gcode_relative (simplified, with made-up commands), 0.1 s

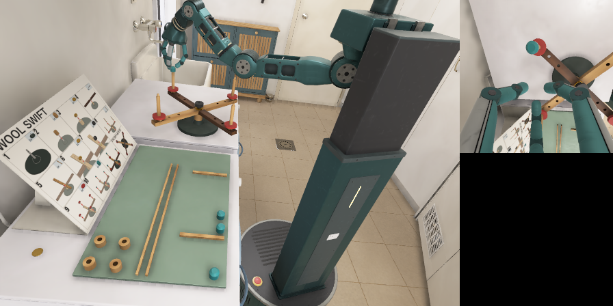R 473 529 244, 7 13 -99, -78 -62 -13, 32, tips 0 -25 152, 20 12 152, -21 12 152. Base. Camera -648 641 621, 76 -29 -58, -27 -96 12

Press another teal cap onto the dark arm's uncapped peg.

G91 G1 X-23.4 Y1.2 Z1.3 A-0.1 B0.3 C1.7 S32.5
